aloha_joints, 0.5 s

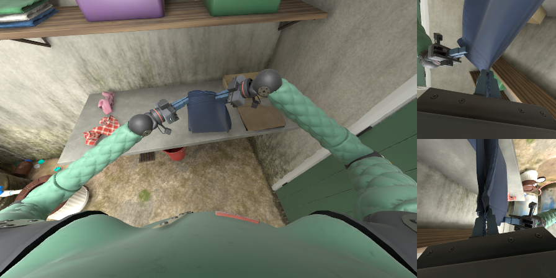R joints 40 44 -42 134 61 -63 -18, 632 -46 1175, 39 72 -57, -91 22 -35, 4. L joints 13 49 -31 136 35 -15 23, 614 100 1168, 63 -78 6, 78 62 -12, 4. Torso joints 824. Base. Head 0 55. Camera 133 0 1571, 57 0 -82, 0 -100 0
[0.218, 0.864, -0.548, 2.374, 0.614, -0.264, 0.396, 0.04, 0.690, 0.774, -0.732, 2.332, 1.070, -1.095, -0.308, 0.04, 0.824, 0.000, 0.000, 0.000, 0.000, 0.960]

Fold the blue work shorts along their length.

[-0.020, 0.782, -0.415, 2.417, 0.500, -0.218, 0.390, 0.00, 0.700, 0.759, -0.789, 2.359, 1.050, -1.138, -0.342, 0.02, 0.824, 0.000, 0.000, 0.000, 0.003, 0.959]
